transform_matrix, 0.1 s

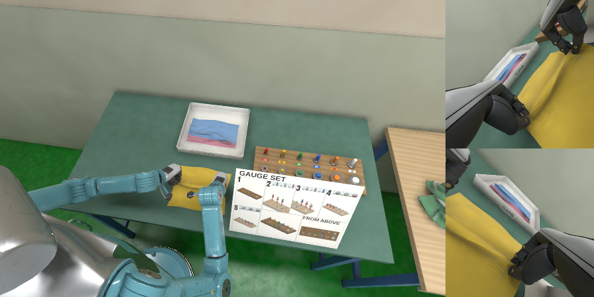R 480 -260 879, 3 -5 -100, 100 3 3, 0, tips 16 30 124, 21 46 124, 5 46 125. L 451 -69 879, 2 -2 -100, -99 13 -3, 0, tips 16 -34 124, 22 -47 125, 4 -46 124. Base. Camera 130 -413 1834, 48 19 -86, 34 -94 -2
right matrix: -0.031 0.999 0.028 0.480 0.998 0.032 -0.046 -0.260 -0.047 0.027 -0.999 0.879; gripper: 0.000; thumb: 0.016 0.030 0.124; index: 0.021 0.046 0.124; middle: 0.005 0.046 0.125
left matrix: -0.133 -0.991 0.024 0.451 -0.991 0.133 -0.021 -0.069 0.018 -0.026 -0.999 0.879; gripper: 0.000; thumb: 0.016 -0.034 0.124; index: 0.022 -0.047 0.125; middle: 0.004 -0.046 0.124
base: 0.000 0.000 0.000

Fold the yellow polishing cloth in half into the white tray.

right matrix: -0.031 0.999 0.028 0.479 0.998 0.032 -0.045 -0.259 -0.046 0.026 -0.999 0.886; thumb: 0.016 0.040 0.122; index: 0.020 0.040 0.122; middle: 0.004 0.043 0.124
left matrix: -0.132 -0.991 0.023 0.451 -0.991 0.132 -0.020 -0.068 0.017 -0.025 -1.000 0.885; thumb: 0.016 -0.043 0.121; index: 0.020 -0.040 0.122; middle: 0.004 -0.045 0.123
